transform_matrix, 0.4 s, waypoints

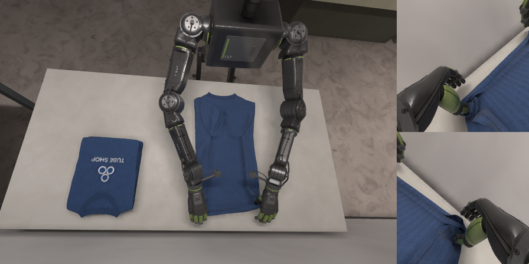R 770 -155 836, 37 7 -93, 91 16 38, 50, tips 15 15 124, 21 80 125, 4 80 125, -13 80 122, -28 82 110. L 772 115 832, 36 -7 -93, -92 18 -36, 53, tips 15 -11 125, 21 -79 125, 4 -79 125, -13 -80 122, -28 -82 109. Base. Camera 684 -253 1740, -31 10 -95, 1 100 10
right matrix: -0.176 0.912 0.371 0.770 0.984 0.163 0.066 -0.155 -0.001 0.377 -0.926 0.836; gripper: 0.050; thumb: 0.015 0.015 0.124; index: 0.021 0.080 0.125; middle: 0.004 0.080 0.125; ring: -0.013 0.080 0.122; little: -0.028 0.082 0.110
left matrix: -0.188 -0.915 0.356 0.772 -0.982 0.176 -0.065 0.115 -0.003 -0.362 -0.932 0.832; gripper: 0.053; thumb: 0.015 -0.011 0.125; index: 0.021 -0.079 0.125; middle: 0.004 -0.079 0.125; ring: -0.013 -0.080 0.122; little: -0.028 -0.082 0.109
base: 0.000 0.000 0.000

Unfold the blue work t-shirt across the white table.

right matrix: -0.175 0.912 0.372 0.769 0.985 0.162 0.066 -0.156 0.000 0.377 -0.926 0.860; index: 0.021 0.080 0.126; little: -0.027 0.082 0.110
left matrix: -0.187 -0.915 0.357 0.771 -0.982 0.175 -0.065 0.116 -0.003 -0.363 -0.932 0.854; gripper: 0.051; thumb: 0.015 -0.014 0.125; ring: -0.012 -0.080 0.122
